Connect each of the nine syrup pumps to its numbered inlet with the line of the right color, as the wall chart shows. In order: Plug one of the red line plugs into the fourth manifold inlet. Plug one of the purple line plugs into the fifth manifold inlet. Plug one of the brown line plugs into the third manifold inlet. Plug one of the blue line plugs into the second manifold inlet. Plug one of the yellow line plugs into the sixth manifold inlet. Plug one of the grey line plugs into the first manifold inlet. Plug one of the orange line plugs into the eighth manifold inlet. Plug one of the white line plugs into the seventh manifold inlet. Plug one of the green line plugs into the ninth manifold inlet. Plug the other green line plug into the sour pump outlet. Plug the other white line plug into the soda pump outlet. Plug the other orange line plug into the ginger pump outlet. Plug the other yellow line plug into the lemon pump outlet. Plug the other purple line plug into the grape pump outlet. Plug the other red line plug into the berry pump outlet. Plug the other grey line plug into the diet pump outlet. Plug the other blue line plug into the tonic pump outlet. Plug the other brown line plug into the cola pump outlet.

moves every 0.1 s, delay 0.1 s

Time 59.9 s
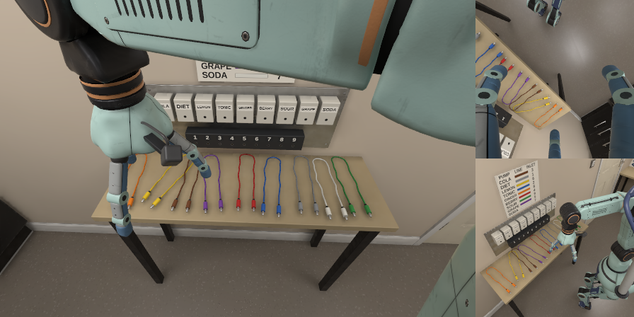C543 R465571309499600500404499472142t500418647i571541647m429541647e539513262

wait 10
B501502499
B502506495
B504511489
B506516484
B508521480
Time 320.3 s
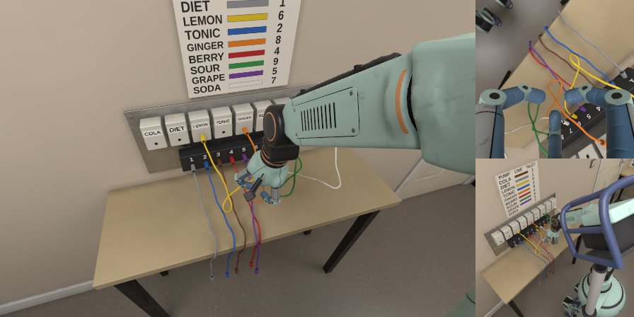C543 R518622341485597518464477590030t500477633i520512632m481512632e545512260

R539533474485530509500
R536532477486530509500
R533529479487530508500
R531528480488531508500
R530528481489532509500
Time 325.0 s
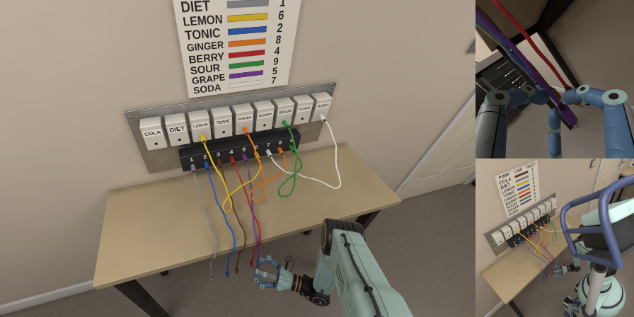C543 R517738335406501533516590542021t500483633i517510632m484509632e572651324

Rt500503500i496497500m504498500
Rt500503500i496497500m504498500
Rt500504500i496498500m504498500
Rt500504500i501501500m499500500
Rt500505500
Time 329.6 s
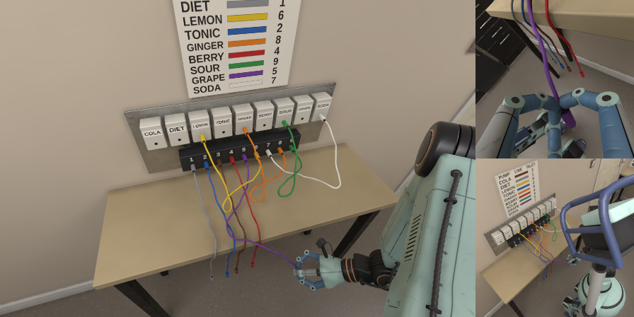C543 R547684315424563515562563546000t500500631i511509631m492505631e587553314

R514458500515476480500
R514460503516475481500
R514462507516475482500
R514465513516476483500
R514465518516475484500
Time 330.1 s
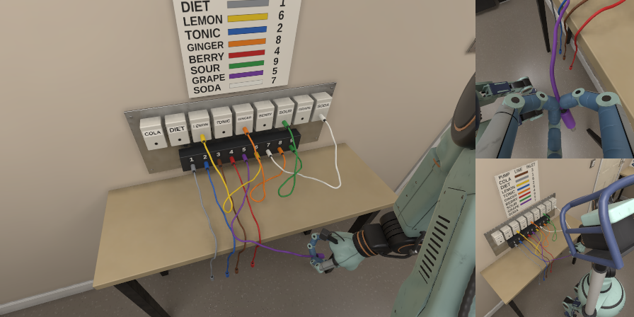C543 R555662317447584508548522585000t500500631i510509631m492504631e566525291

R513465523514474486500
R512464528514473486500
R510464532513472488500
R508463536511471489500
R508463538509471488500
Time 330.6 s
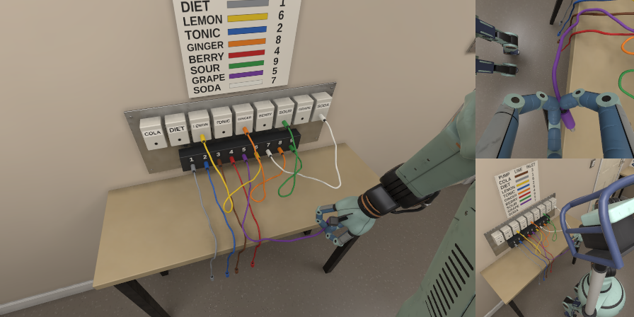C543 R562642332465593510501490599000t500499631i510510631m492504631e555516277

R508461540508471488500
R508463540506474488500
R509464542506476488500
R509468544505479488500
R509473547505481489500t500518484
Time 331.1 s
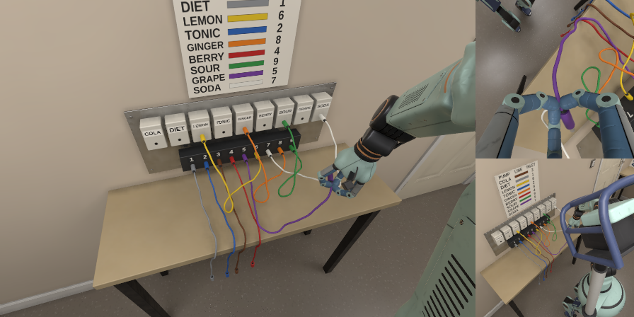C543 R567622354483598509450484585000t500499631i509510631m492504631e552517278

R509484550505485491500
R508495553504489493500
R505504555504492495500
R502510556504494497500
R496512555503494498500
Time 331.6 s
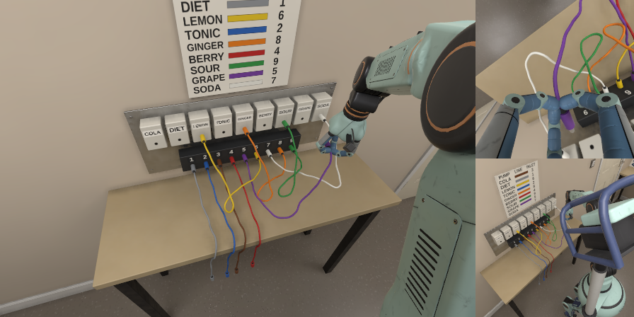C543 R572617382495599513430487570000t500499632i509510630m492504631e555527297

R492512553502494498500
R490510541501495499500
R491508529501496500500
R495505515
hold
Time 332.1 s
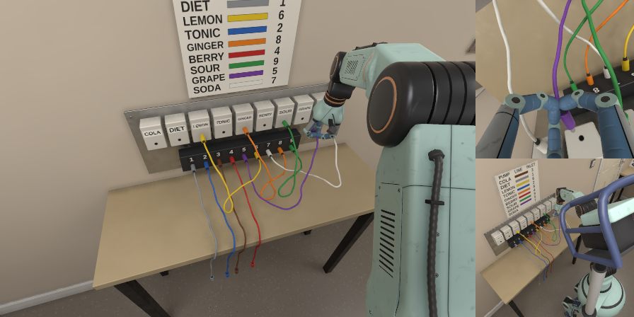C543 R568622405496599514423488563000t500500631i508509630m491504631e556540312

hold
R500499499501500500500
hold
R500500500
hold
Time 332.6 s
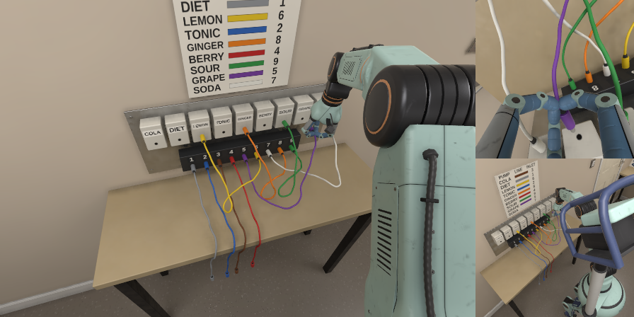C543 R568622405496599515423487562000t500500631i508509630m491504631e556539312

R500500501
R498501507502498500500
R496501513504496500500m523488477
R496501514
R497501511
R498502509
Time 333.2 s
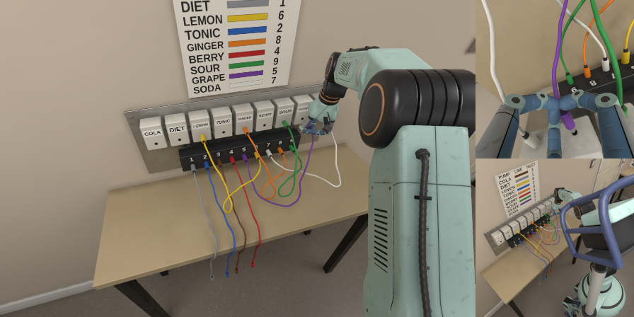C543 R566623410495598518421485559000t500500632i508509630m491504631e556542315

R499502507
R499502506
R499500505
R499500503
R499499504t500518483
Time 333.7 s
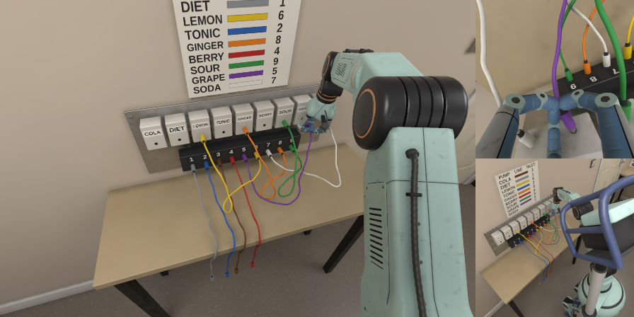C543 R566624413495598518421485559000t500500632i508509630m491504631e556545317

R498497504
R498494503i479484479
R498493503502500500500
R499494503503500501500
R499496503503500501500
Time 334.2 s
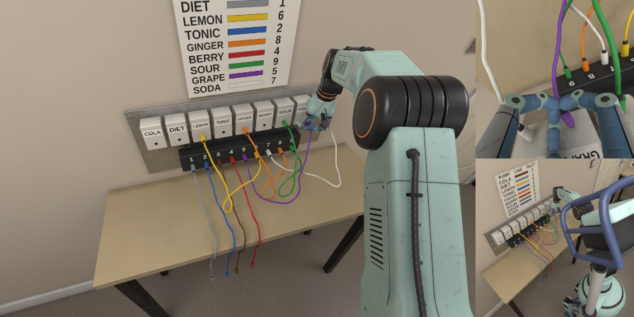C543 R565621414495598520421483559000t500500632i508509630m491504631e556544316

R499497503503500501500
hold
hold
R500499501501500500500
hold
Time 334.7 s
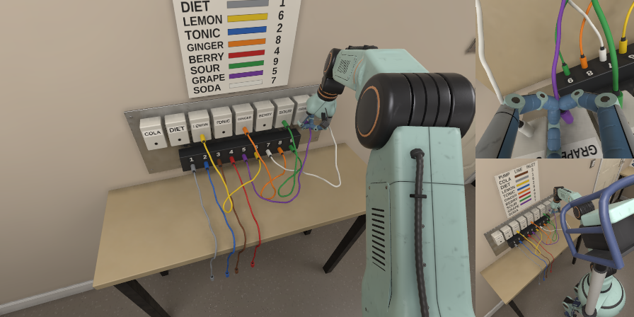C543 R565621414494597523421481558000t500500632i508509630m491504631e555543315

hold
R499500504506500502500
R498500505511500504500
R498499506513500504500
R498500508513500503500
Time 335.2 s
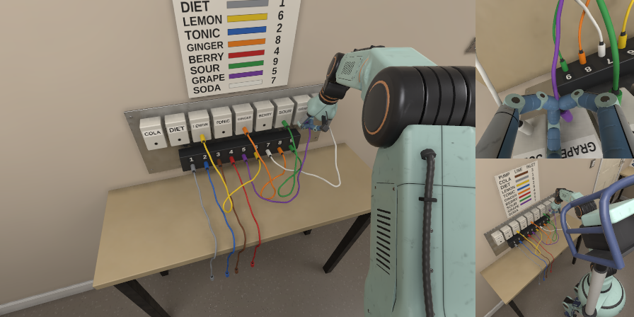C543 R565621416490593535422471555000t500499632i508509630m491503631e556539312

R498499509509501502500
R498498509504501501500t500518484i479484479
R498499508
R498498508
hold
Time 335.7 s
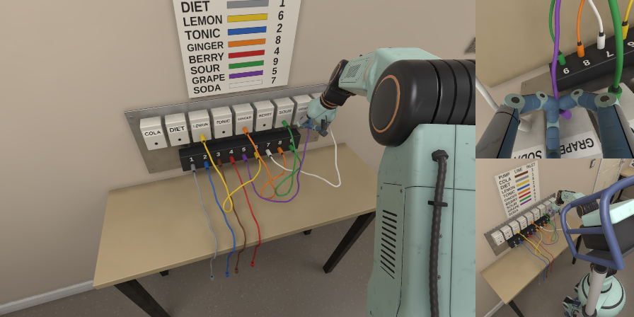C543 R564621417488590542423466553000t500499631i509508630m493501631e556537311

Rt500519484
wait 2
R500499503t500516486i481486481m519492480
R501499498t500501495i492492492m508499491
R501499498t500484500i506500500m493507499
R501498498t500479502i511503502m487510501
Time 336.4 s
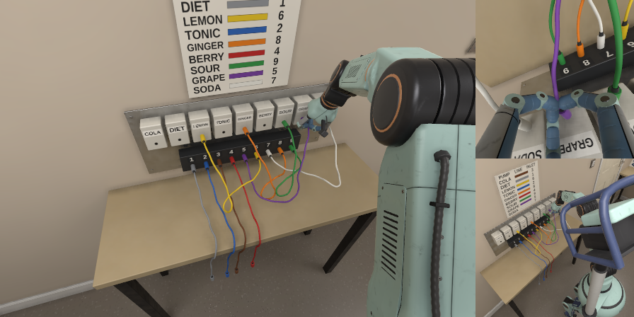C543 R564621416488590542423465553000t500498631i509508630m492500631e556536308

R503494494t500478503i512505503m489510502
R504489489t500487501i510503502m491508503
R506489480499503502500t500496500i504501501m497504501
R510491468498506503500t500501500i501500500m500501501
R512491454498507503500t500502500i498500500
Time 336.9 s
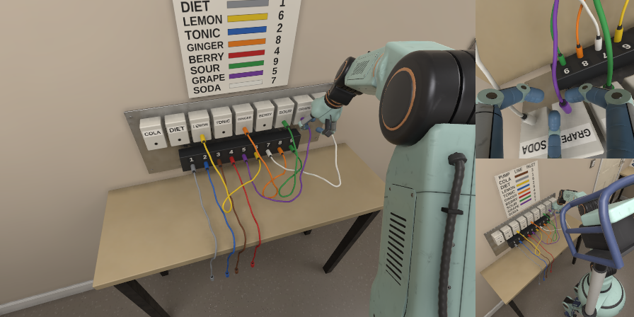C543 R567617409488590542425464556033t500475633i521512633m480512633e556530301

R511491442496508503500
R508492436493507503500
R505496436491506503500
R502503438490507505500
R501511439489510507500
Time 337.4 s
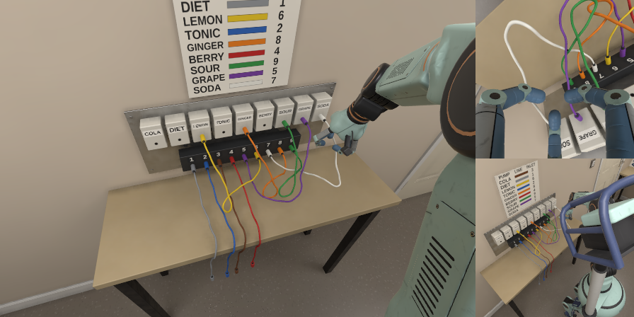C543 R571614378488593535436466568030t500477633i520512633m481511633e553517279

R499522443489514509500
R498531447489518511500
R497539449488522514500
R496542454489525515500
R496543456489528515500
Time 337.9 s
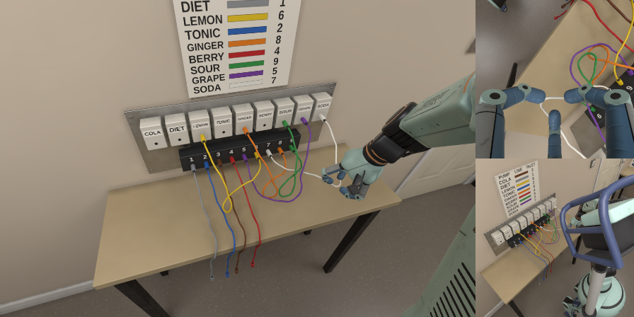C543 R570629348477594523469470590030t500477633i520512633m481511633e553515273

R495542459488529514500
R494540463487528514500
R492539468486527515500
R490538473485527516500
R488538477485526517500
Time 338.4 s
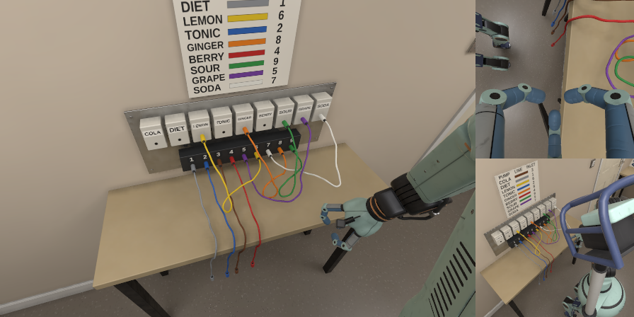C543 R566652327461590518527492596030t500477633i520512633m481511633e563521285

R488536484485524518500
R488537489485524519500
R488538493485524519500
R488539496485524520500
R488542499486524521500
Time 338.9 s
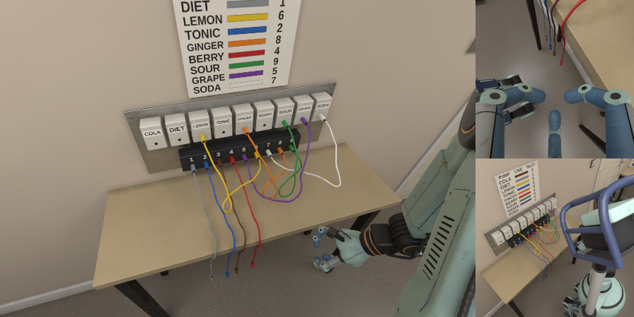C543 R558672320439577517562533571030t500477633i520512633m481511633e582541305

R488545501487524521500
R489548503488523521500
R490553505488523520500
R490560508490522520500
R489563511493520519500
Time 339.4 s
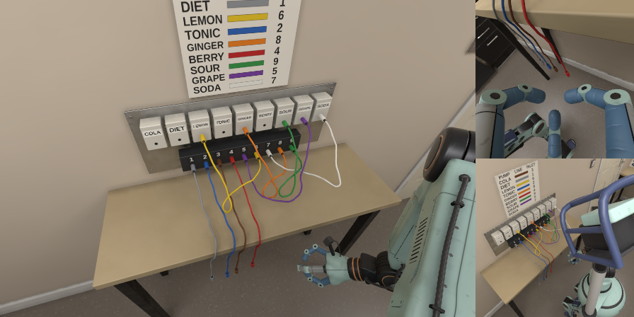C543 R551698322423555532563572529030t500477633i520512633m481511633e601584321

R489562514497516516500
R487562516501512515500
R482560518505507515500
R478558518508504514500
R473551512511501513500
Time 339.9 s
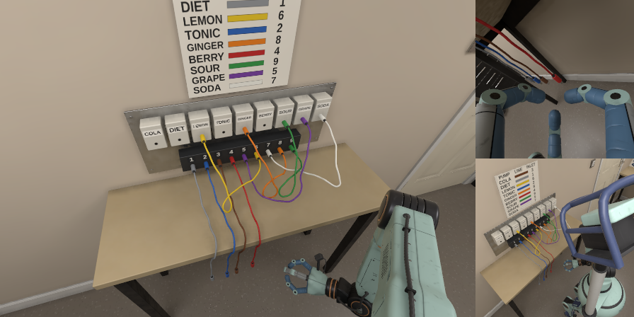C543 R543731330417529548541590517030t500477633i519512633m481511633e595633322

R469544505514499513500
R473531499513498510500
R480520496511498507500
R489509497
R496503499502500501500
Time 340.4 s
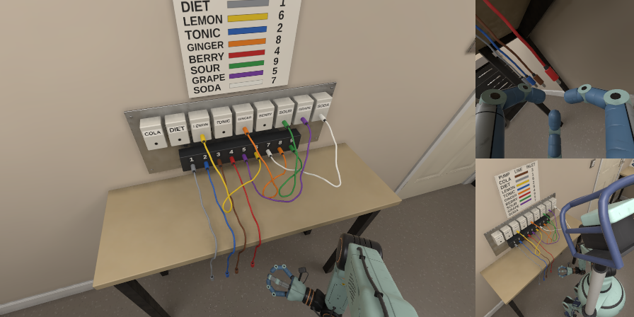C543 R530748331412502548522590537030t500477633i519512633m481511633e580661313

hold
R500500500
R499499500
R496493503501500499500
R491485506501500498500
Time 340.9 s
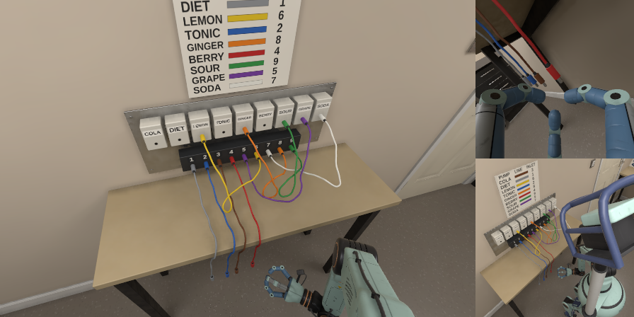C543 R529748331413502549523590537030t500477633i519512633m481511633e580660315

R485478509501500498500
R481477511502500497500
R475482514502500497500
R472490516502500498500
R477496513501500498500
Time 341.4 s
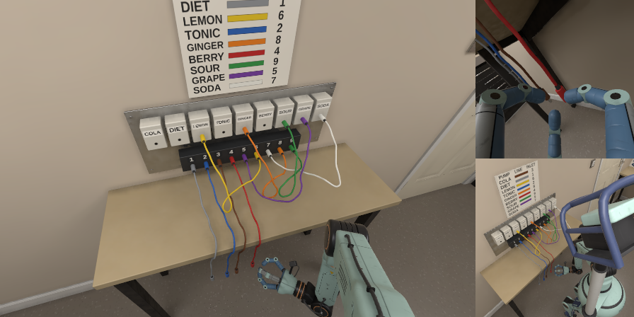C543 R519738338413505549527588540030t500477633i519512633m481511633e569649325

R483498509501501498500
R491499505
hold
hold
hold
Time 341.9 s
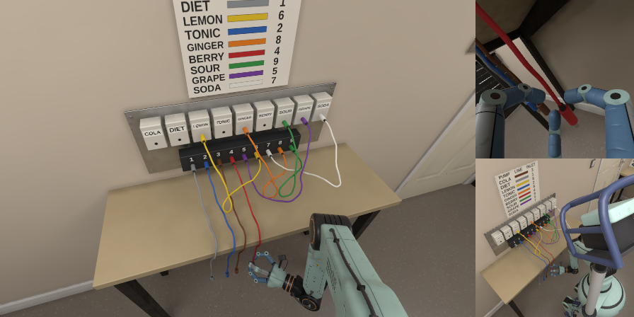C543 R513737341413506550529587541030t500477633i519512633m481511633e564648327

R500500500500499501500t500504500i496497500m505497500
R501501500499499501500
Rt500504500i496497500m505497499
Rt500504500i495497500m505497499
Ri495497500m505497500
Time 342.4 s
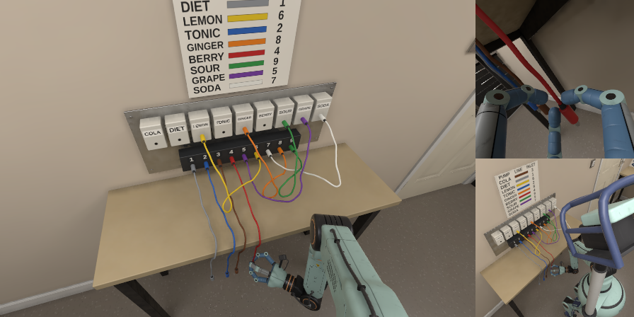C543 R513738341413506549528587540019t500482633i515509633m486508633e564648327

Rt500504500i495497500
Rt500504500i500500499m500501500
Rt500504500
Rt500505500
Rt500505500
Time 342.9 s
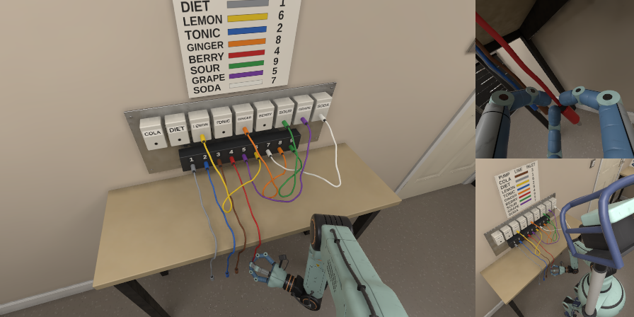C543 R513738341413506549528587540013t500488633i514508633m488507633e564648327

Rt500505500
Rt500505500
Rt500505500
R500499500t500506499
R501496499t500506499
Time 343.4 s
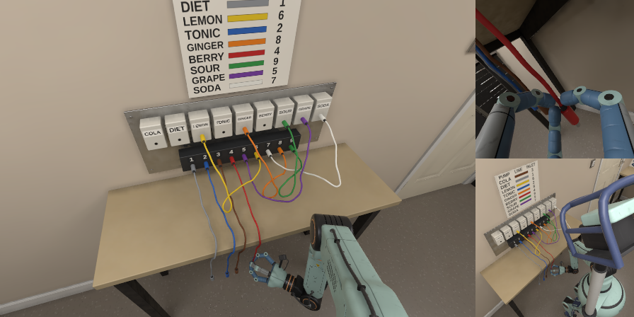C543 R513737341413506549528587540009t500494634i514509633m487508633e564648327

R503492498t500502498m501499499
R507486496t500508494i489492493m511494493
R509483495t500512490i484489488m516490488
R506488497t500509493i487491491m512493492
Rt500509494
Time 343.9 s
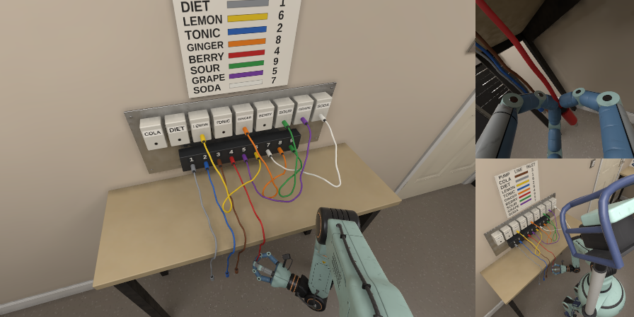C543 R516731339413506549529587540002t500497632i511509632m492505631e568643329

hold
R500500500
Rt500509493
R502499499
R512494495497500499500
R525486489493501497500
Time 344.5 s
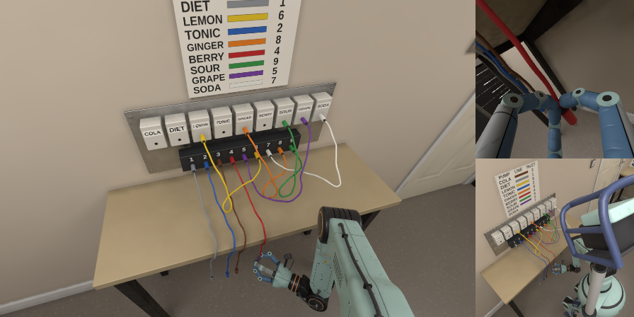C543 R518730338413507549529588539002t500498632i511509632m492505631e571641329

R533474484488502493500t500510492i488490490m511494491
R535463482484502490500
R527453481481502487500t500512491i485489488m514492489
R518447479481500485500t500513489i483487485m516491486
R508444481487493484500t500515487i481486483m518489484
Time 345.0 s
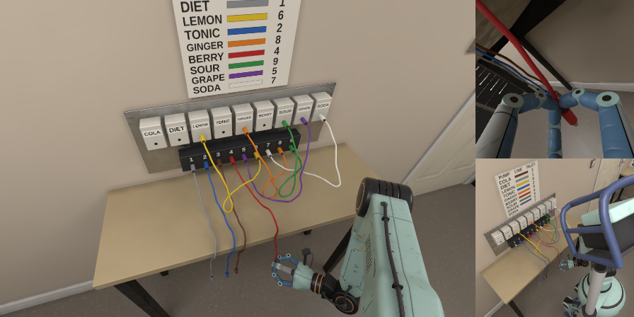C543 R533710328420538546548587511001t500498632i511509632m492505631e588605330

R502442484494485483500t500517485i479485480m520488481
R499443486500478482500t500518483i477484477m522487478
R500446487505474481500
R503451490508473480500
R507456493510473480500t500518484
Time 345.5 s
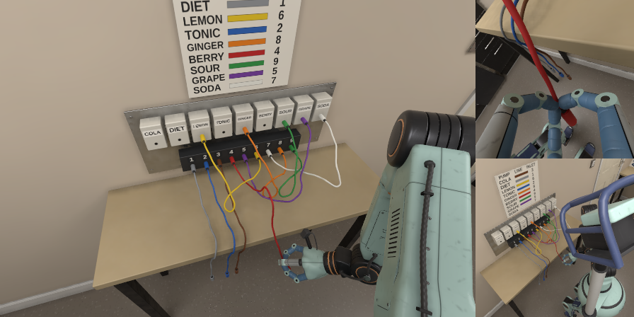C543 R535682320427566519568565534000t500498631i509509631m492504631e576554319

R510461497512473479500i479484478
R512463501514473479500
R511464506515473480500
R510464511516473481500
R508464515517473484500i479484478
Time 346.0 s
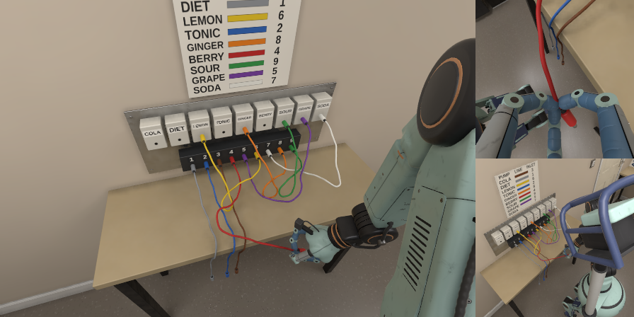C543 R542662322450586509557525579000t500498631i509509631m492504631e558525293

R506464518516473485500
R502462522516471486500t500515487i482486483m519490483
R498463523514470489500t500513490i486487487m516492487
R496462524512468489500t500509494i490490492m511494492
R495463524510468489500i491490492
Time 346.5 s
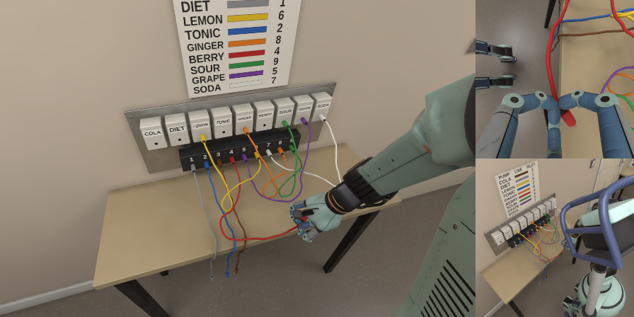C543 R543641334467594512507490599000t500498632i509509631m491504631e549515273

R495462525508468489500t500511491i488489489m514493489
R496461527506468487500t500514489i485487486m516492486
R498460533506470485500t500513489i486488487m516492487
R499463538507474485500t500514489m516492486
R497472545507479487500t500515487i483486484m518491484
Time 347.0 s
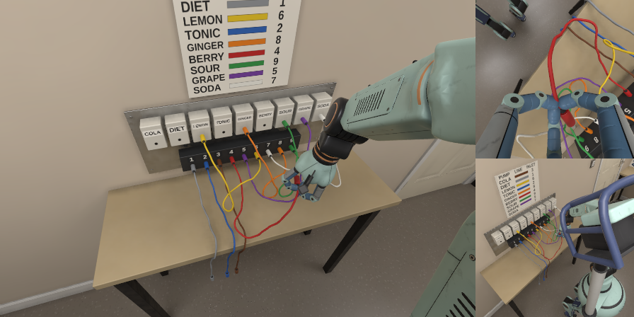C543 R541620350487599511449484585000t500498632i508509631m491504631e546514268

R493484551506485490500t500517485i481485481m520489481
R489496556505490494500t500519483i480484478m522488478
R486505556504493497500t500519482i479483477m523488476
R484510556503494498500
R484511553503496499500m524488477
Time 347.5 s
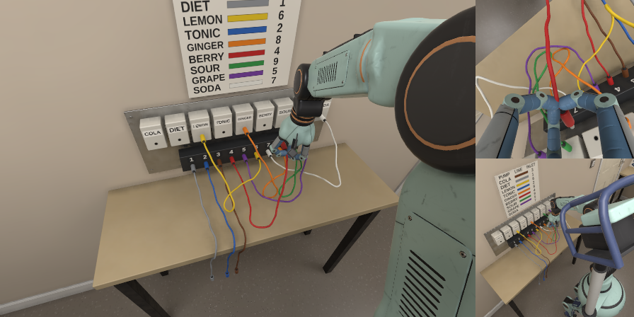C543 R536618380495599516432485571000t500499632i507509631m491504631e543522289

R487511544502497500500
R490509532
R495505515501499500500
R498502504t500518484i481484480m522489479
R500500500t500514488i485486485m518491484
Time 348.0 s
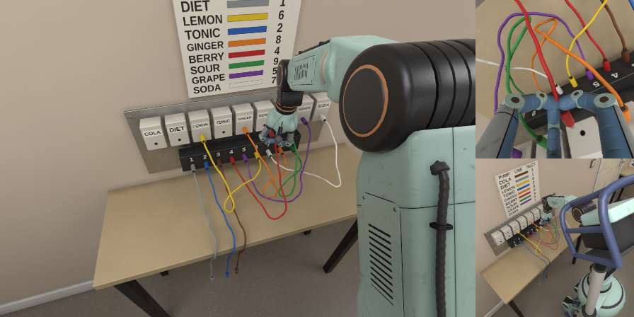C543 R531621394496598517429485569000t500499632i507509631m491504631e542530301

Rt500511491i489489490m514493489
Rt500509493i491490492m512495491
hold
R499500501501499500500
R497500509502494500500
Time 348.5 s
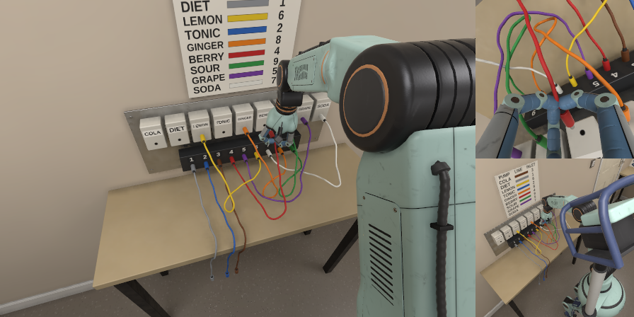C543 R531621394495598518429484568000t500498633i508509631m491503632e542530301

R495500516502490500500
R495501517501493500500
R496502514
R498501510
R499501507501500500500
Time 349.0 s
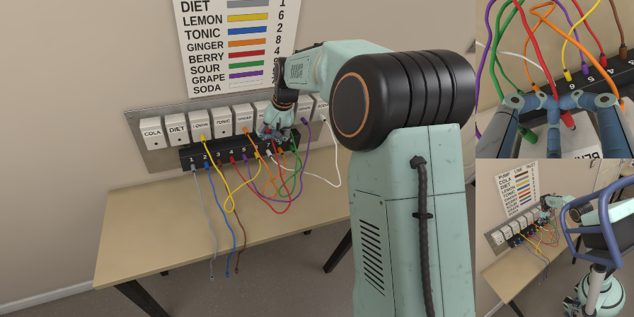C543 R529622402494598519422483561000t500498633i508509631m491503632e541534307

R500501505
R500501505
R499500505t500511491i489489490m514494490
R498499505t500513490i487488488m516493488
R498497506503500501500t500515488i485487485m518492485
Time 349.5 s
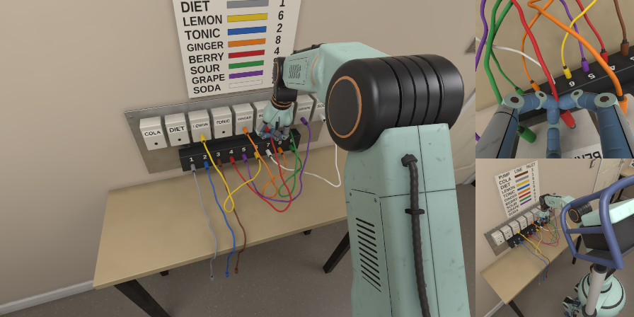C543 R529622404494598520422483561000t500498633i508509631m491503632e541536308

R498495506505500501500t500517486i482486483m520491482
Rt500518484i481485480m522490479
Rt500520482i479484477m524489476
hold
hold
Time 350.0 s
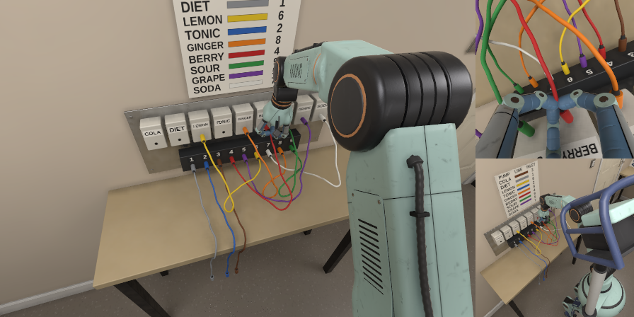C543 R529621405493597524422480560000t500498632i508508631m491502631e541534307

R499500504506500502500
R498501506511500504500
R498500508513500504500
R497500509513501504500m524489477
R497500509508501502500t500518484i479485478
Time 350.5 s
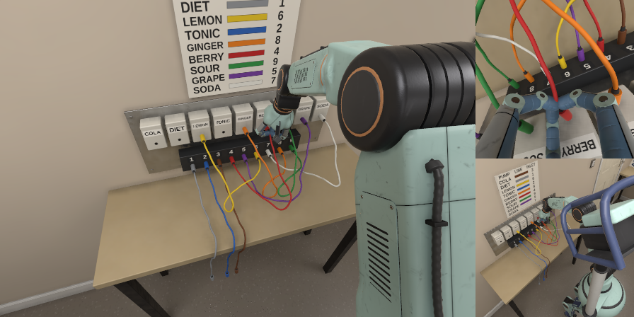C543 R528621406488591540424466555000t500500630i507508630m493499630e542530302

R498500510i480485479
R499499509
R499498510
hold
hold
R501499503t500514487i482486482m518493481
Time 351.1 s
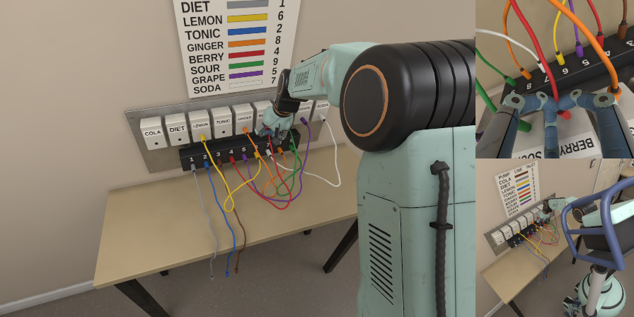C543 R528621407488590542424465554000t500500630i507507630m493497630e542530302

R502499498t500500496i493493493m507500492
R502499498t500483503i507501501m493508500
R502498498t500478503i512504503m488512502
R503494494t500477503i514505503
R503490489t500488501i512504502m494509503
